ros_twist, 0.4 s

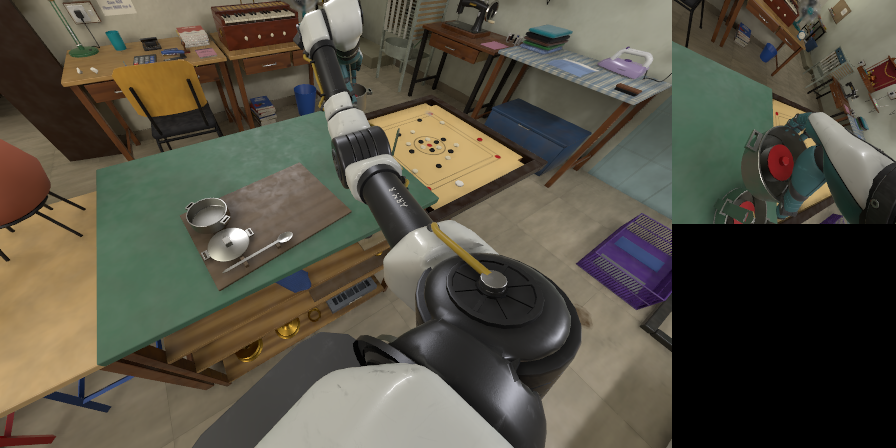R 590 -604 254, -11 -13 -98, 74 -68 1, 96, tips -8 -15 117, 23 102 123, 4 104 123, -14 100 119, -30 121 88. Base. Camera 71 -59 586, 43 -44 -79, -69 -73 3

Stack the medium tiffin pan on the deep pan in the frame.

twist: {linear: {x: -0.098, y: -0.011, z: 0.032}, angular: {x: 0.01, y: -0.04, z: -0.08}}
gripper: {position: 0.089}
thumb: {thumb_x: 0.000, thumb_y: 0.000, thumb_z: 0.000}
index: {index_x: 0.000, index_y: 0.000, index_z: 0.000}
middle: {middle_x: 0.000, middle_y: 0.000, middle_z: 0.000}
ring: {ring_x: 0.000, ring_y: 0.000, ring_z: 0.000}
little: {little_x: 0.000, little_y: 0.000, little_z: 0.000}
cmd_vel: {linear: {x: 0.000, y: 0.000}, angular: {z: 0.000}}
